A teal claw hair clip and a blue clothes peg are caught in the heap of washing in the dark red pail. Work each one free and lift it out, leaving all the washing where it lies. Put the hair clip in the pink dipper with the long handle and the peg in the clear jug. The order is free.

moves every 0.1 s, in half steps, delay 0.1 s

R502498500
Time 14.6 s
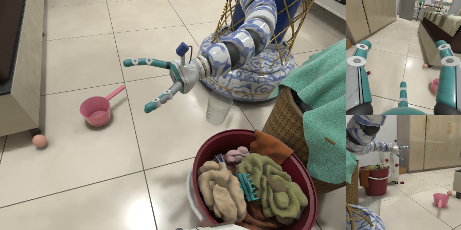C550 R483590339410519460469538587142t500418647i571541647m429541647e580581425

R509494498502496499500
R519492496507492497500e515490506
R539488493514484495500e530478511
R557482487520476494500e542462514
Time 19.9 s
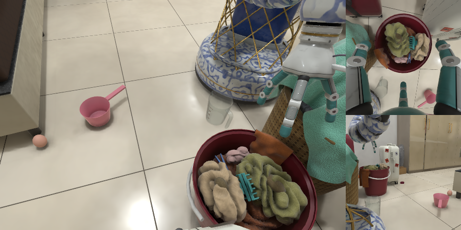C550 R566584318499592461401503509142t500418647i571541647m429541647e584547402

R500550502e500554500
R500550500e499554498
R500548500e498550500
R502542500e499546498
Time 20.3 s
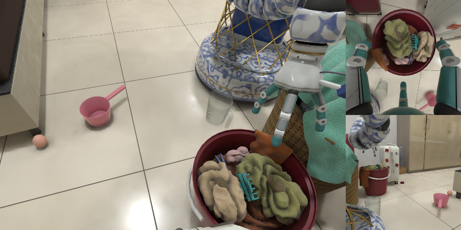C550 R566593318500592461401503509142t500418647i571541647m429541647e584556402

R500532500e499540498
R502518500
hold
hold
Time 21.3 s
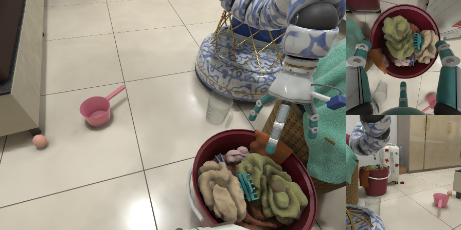C550 R566600318499592461401503510142t500421647i569540647m431540647e584563401

R474522463506526520500t500507499i491495499m509495499
R471526458507530522500t500506500i491495500m509495500
R472522454505532524500t500505500i492496500m508496500e477488456
R470524452505532524500t500506500e473482450
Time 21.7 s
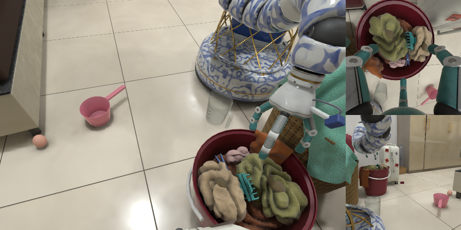C550 R561603312484593466403492524113t500434647i555532647m445532647e582564395

R470526452505530524500t500499500i495497500m505497500
R468524451503530523500t500512501i479488499m521488499
R467526455503530523500t500502500i500500499m500500499e490478430
R473520459503528521500t500509500i494496500m506496500e499468434
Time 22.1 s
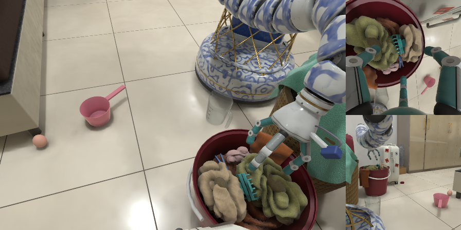C550 R556608303465590475412477541096t500439647i546527647m454527647e578560385

R478518464504524517500t500497499i511506500m489506500
R481512469503520515500i507504500
R485508476500516510500e500444457
R493506488501510506500
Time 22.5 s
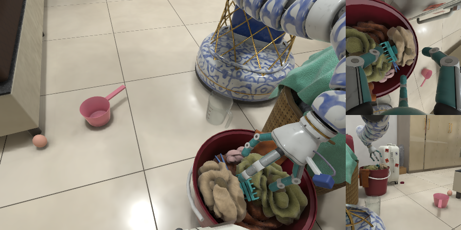C550 R550611297451586484422466553096t500442647i548528647m452528647e577552374

R495500495
hold
R500498498498500500500
hold
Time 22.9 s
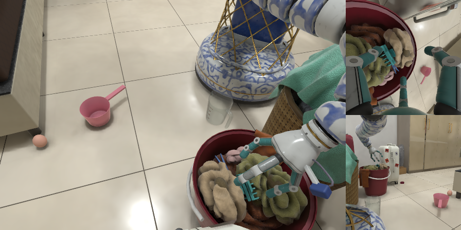C550 R549613295448584487426463556102t500441647i551529647m449530647e577546370

hold
hold
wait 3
R498498501
hold
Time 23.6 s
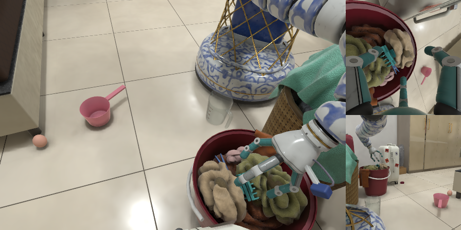C550 R549612295448584486426463556102t500441647i551529647m449530647e577547370

hold
hold
R502514499500500502500
R507530497499500504500
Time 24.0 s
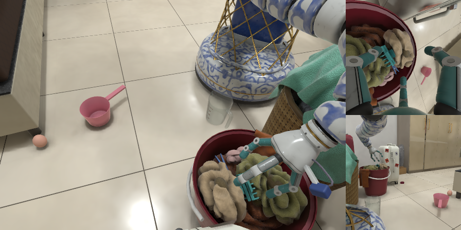C550 R549612295448584486426463556102t500441647i551529647m449530647e577547370

R509546496499502506500
R507552497499502506500
R503554497
R497550495
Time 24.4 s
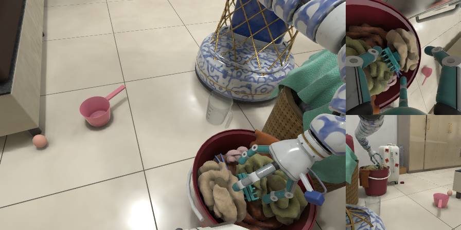C550 R550621294445583486428461557102t500441647i551529647m449530647e580548369

R494544499
R496530499
R498518501e516526500
Re514530503
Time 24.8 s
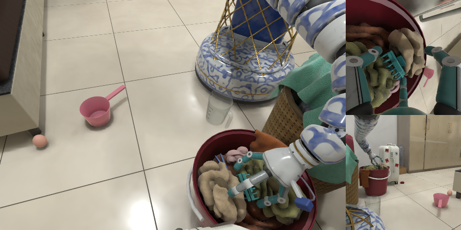C550 R549628294445582486428461557102t500441647i551529647m449530647e583550367

R500500500
hold
hold
hold
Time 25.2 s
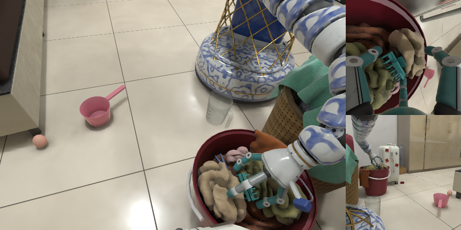C550 R549628294445583486428462557102t500441647i551529647m449530647e584554368

R501500502
Rt500509500i495497500m505497500
Rt500515500i490494500m510494500
Rt500513500i490494500m510494500
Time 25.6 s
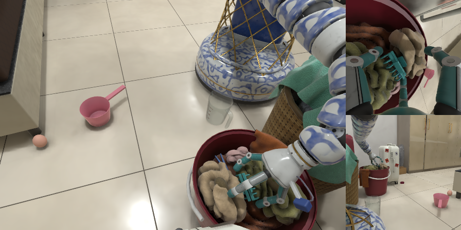C550 R549629294445582486428461557095t500446647i549528647m451528647e585555369

Rt500506500i490494500m510494500
Rt500498500i490494500m499500500
Rt500502500i498499500m503497500
Rt500507499i496498499m507495499
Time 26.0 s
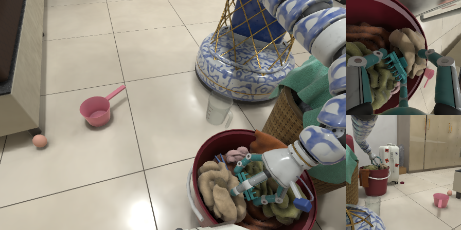C550 R549629294445582486428461557078t500451647i536521647m457526647e585555369

Rt500508499i497498499m508494499
R500496502t500510499i494497499m510493499
R500488500i495497499m510492499
R498474500
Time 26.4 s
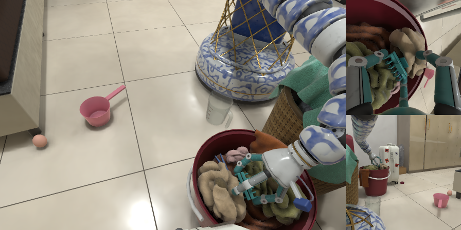C550 R549628294445582486428461557072t500454647i533519646m458526647e585555369

R498450500m509490499
R495432503
R485426513
R475428521m507489498e481510518
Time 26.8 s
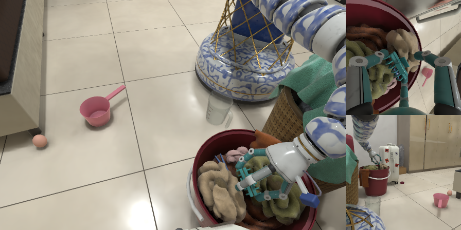C550 R548620294445583486427462557070t500455647i530518645m459527647e584557370

R466444531
R462458532
R469472528
R479484518
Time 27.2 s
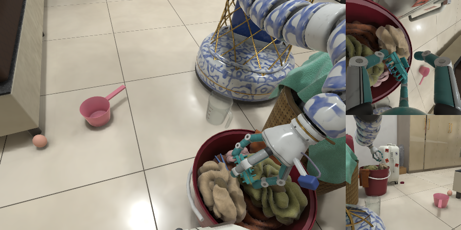C550 R543611299446583485427462557070t500455647i530517645m459526646e582561374

hold
Rm507488499
R500496502
hold
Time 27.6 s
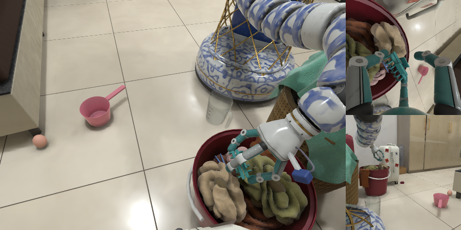C550 R541610300445582486427462557070t500455647i530517645m458526647e581562375

hold
R500498500
hold
R495498503
R480502514500502500500
R457506525500504500500
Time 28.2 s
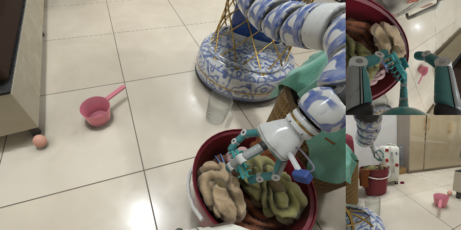C550 R541610301445582486428461557070t500455647i530517645m458526647e581562375

R426512542500506500500
R405516554500508500500
R393520561500508500500
R386524566500508500500
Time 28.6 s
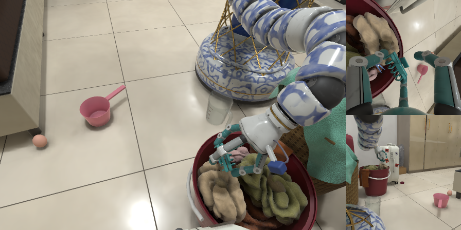C550 R531611307445583487429462559070t500455647i530517645m458526647e575569379

R388522566500508498500
R389528573502508499500
R393526571502508500500
R394532574502508500500
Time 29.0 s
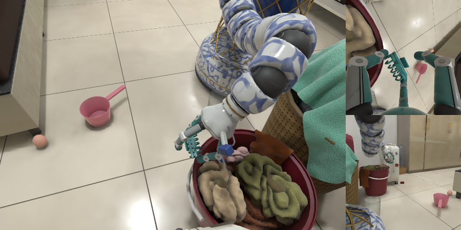C550 R511616318446583489431463562070t500455647i530517645m458526647e564578386

R398536577500510500500
R399536579500510498500e455534543
R401540582500510498500e461530544
R400542583500508498500
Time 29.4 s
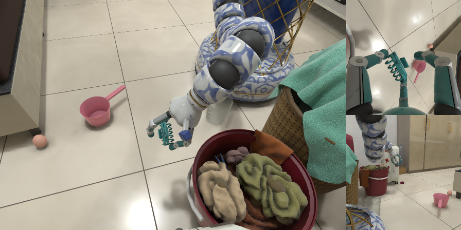C550 R494622331446584492434463566070t500455647i530517645m458526647e555587393

R399542587500508500500
R405542582500508500500
R409548583502508500500
R411546584502508499500
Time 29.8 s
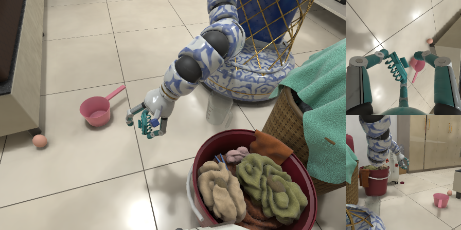C550 R477629345446584495437464569070t500455647i530517645m458526647e547593401

R411546584500508498500
R412548586500508498500
R412550586500508500500e438546553
R412548586500508500500e438544553
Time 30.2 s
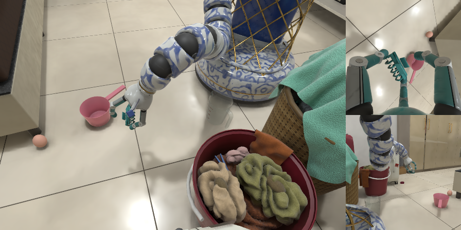C550 R461638360447585498440465571070t500455647i530517645m458526647e538600409

R412546584500508500500e436540553
R412548584500508500500e436538553
R412548584500508500500
R412548586500508498500
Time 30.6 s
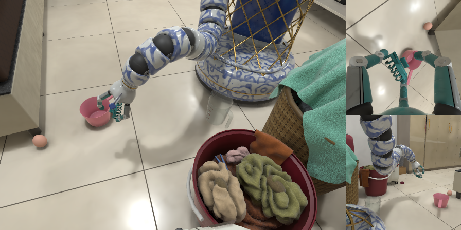C550 R446647375448585500443465574070t500455647i530517645m458526647e527608419

R412546586500508498500
R412546586500508498500
R412546586500508500500
R412546586498508500500
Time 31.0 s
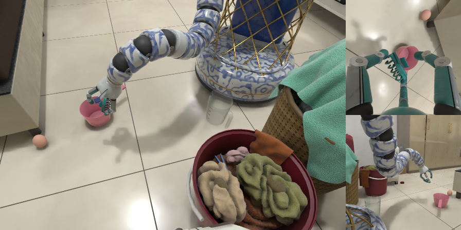C550 R431656390449586503446465577070t500455647i530517645m458526647e516612427

R412548586498508500500
R414546585
R423542576500506500500
R434534565500506500500
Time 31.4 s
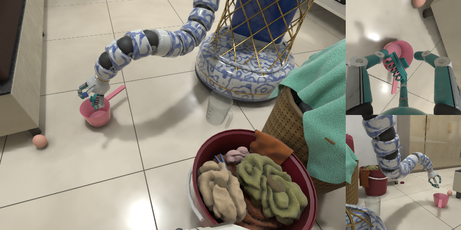C550 R415664404450586506450465579070t500455647i530517645m458526647e505616436

R449526552
R460520540e474500516
R474510525498502500500e486496507
R485502513e494492499
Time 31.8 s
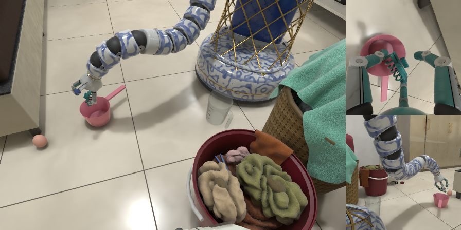C550 R405670415450586508452465581070t500455647i530517645m458526647e497617442

R495498505e499496498
hold
hold
hold
